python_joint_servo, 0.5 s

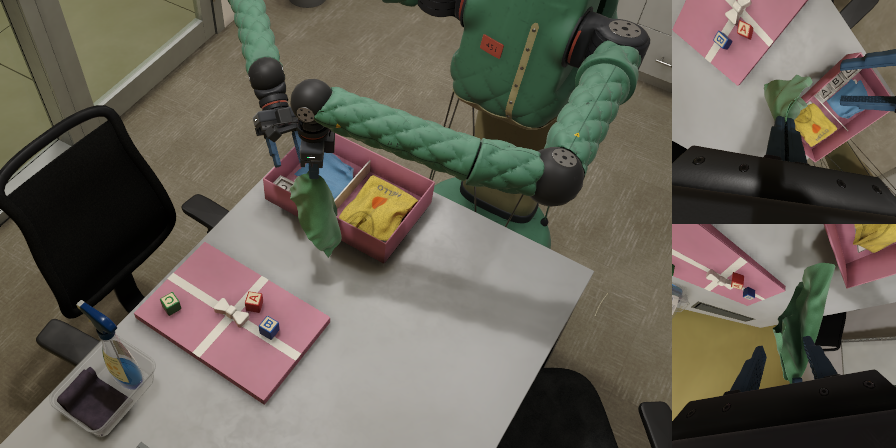R joints 85 74 -84 121 -83 34 156, 740 -276 1040, 51 67 -53, -85 49 -20, 53. L joints 97 10 -82 83 95 -100 15, 786 -172 1105, 0 0 -100, -86 -51 -1, 2. Torso joints 606. Base. Camera 1670 474 2324, -51 -34 -79, -56 83 1
right.servo_j([1.476, 1.288, -1.457, 2.112, -1.445, 0.598, 2.726])
right.gripper.move(0.053)
left.servo_j([1.701, 0.166, -1.433, 1.445, 1.667, -1.741, 0.263])
left.gripper.move(0.002)
torso.move(0.606)
base.move(0.000, 0.000, 0.000)

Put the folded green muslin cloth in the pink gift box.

right.servo_j([1.471, 1.257, -1.420, 2.031, -1.246, 0.732, 2.465])
right.gripper.move(0.057)
left.servo_j([1.699, 0.168, -1.431, 1.448, 1.665, -1.737, 0.462])
left.gripper.move(0.000)
